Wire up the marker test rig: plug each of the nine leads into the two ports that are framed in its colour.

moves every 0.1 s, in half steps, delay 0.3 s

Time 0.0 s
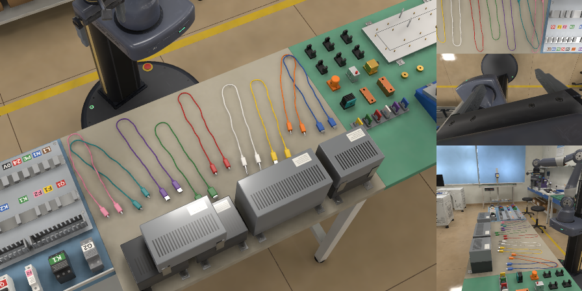C561 R432776486500600499428500431110e444709570

hold
B500502495
B501506481
B502512463
B502517449
B503519441
B503519439
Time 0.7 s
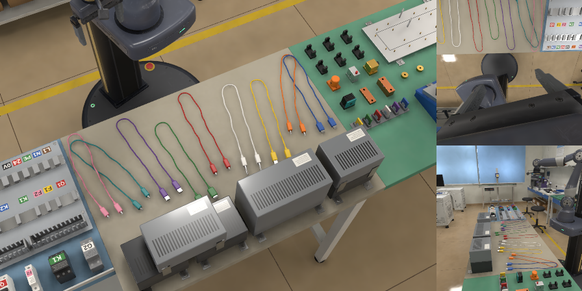C561 R430776487500600499425500434110e445709571

B503518445
B502514457
B501509473
hold
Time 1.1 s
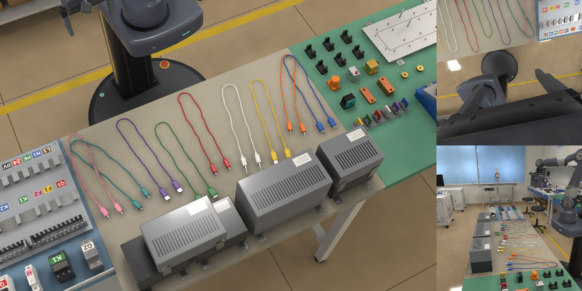C561 R423776493500600499415500448110e451709573

hold
hold
hold
hold
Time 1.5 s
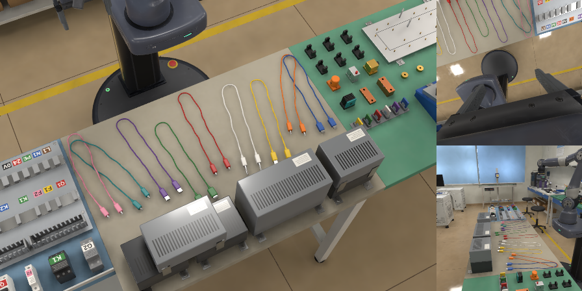C561 R420776496500600499411500454110e454709574

hold
R500508500e500508500
R500518500e500520500
R500528500e500530500
R500538500e500536500
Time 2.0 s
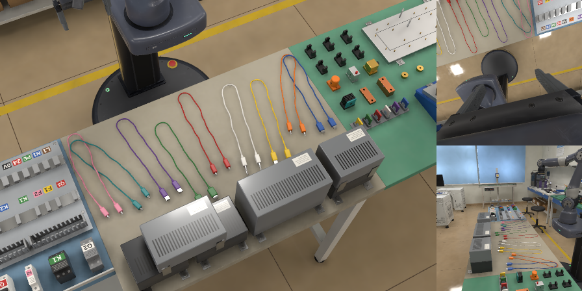C561 R420776496500600499411500454110e454709574

R500548500e500540500
R500550500e499540497
R500544500e501540498
R498540499e500540500
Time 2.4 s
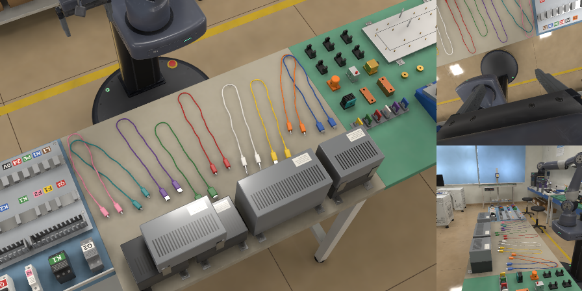C561 R420784496500600499411500454110e454714574

R498540499e500540500
R500538500e500540500
R500538500e500540500
R500536500e500540500
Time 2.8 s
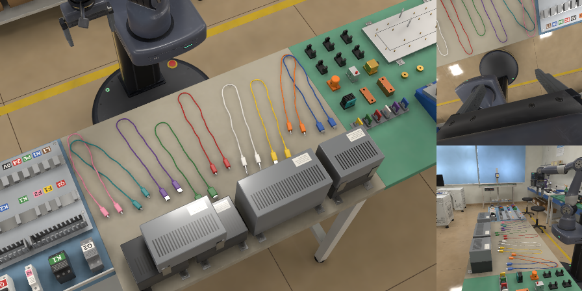C561 R420794496500600499411499454110e454723574

R500540500e500540500
R500540500e500540500
R500540500e500540500
R500538500e500540500
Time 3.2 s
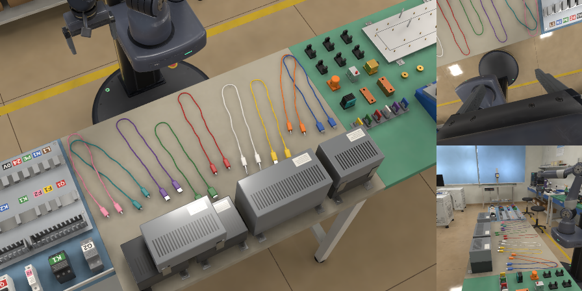C561 R420803496500600499411500454110e454732574

R500540500e500540500
R500540500e500540500
R500538500e500540500
R500538500e500540500
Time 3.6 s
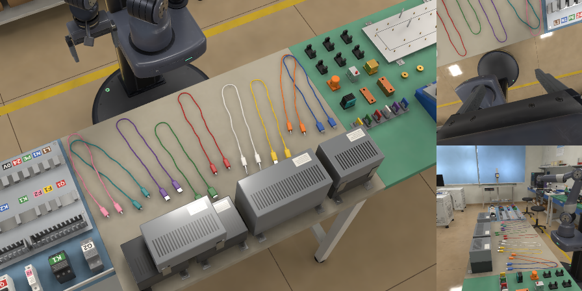C561 R420812496500600499411500454110e454741574

R500536500e500542500
R500528500e500542500
R500516500e500528500
hold
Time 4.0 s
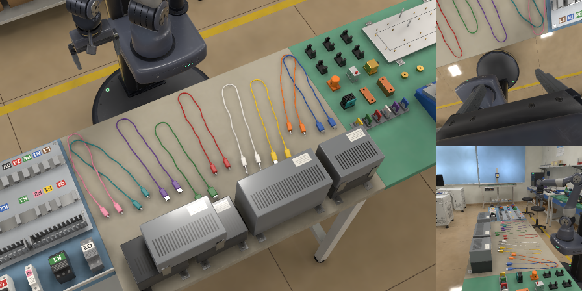C561 R420820496500600499411500454110e454750574

hold
hold
hold
hold
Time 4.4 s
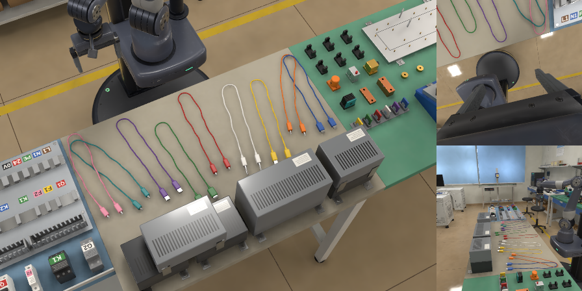C561 R420823496500600499411500454110e454756574

R522506491
R547512481
R572516473494502498500
R589518467488504493489
R598518466484506492500
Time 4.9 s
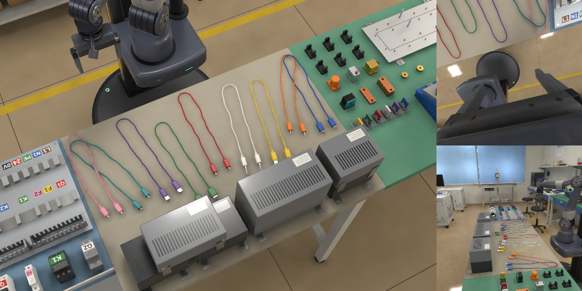C561 R422824496500600499411500454110e454756574

R600520464482506491484
R598520466482506491500
R599520464482506491490
R599520464482506491500
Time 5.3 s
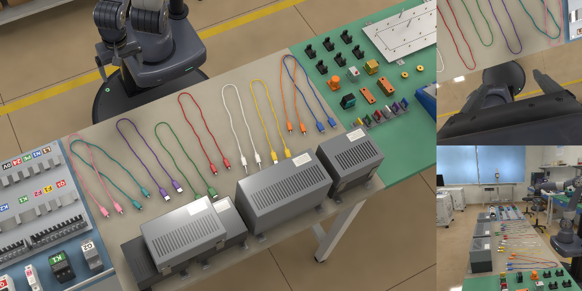C561 R441827489503600492410499456099e452756577

R600520464482506491490
R599518464482506491500
R599520462482506491491
R599520464481506493500
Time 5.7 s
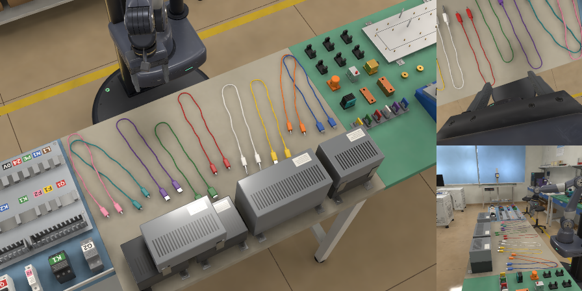C561 R463832482508597479408499461080e449756576

R599518464481506493490
R599518464481506493500
R599520462481506493490
R601520463481506493500
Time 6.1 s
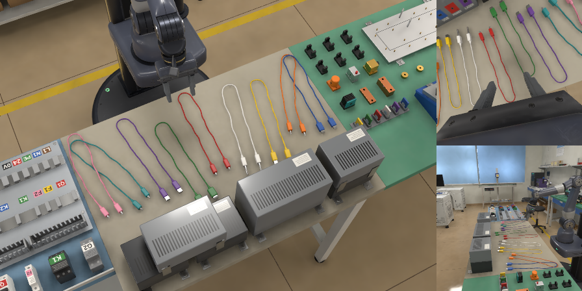C561 R484836474512593466406499465063e449755570

R599518464481506493490
R599518464479506492500
R597516463479504492491
R597518463481504493500
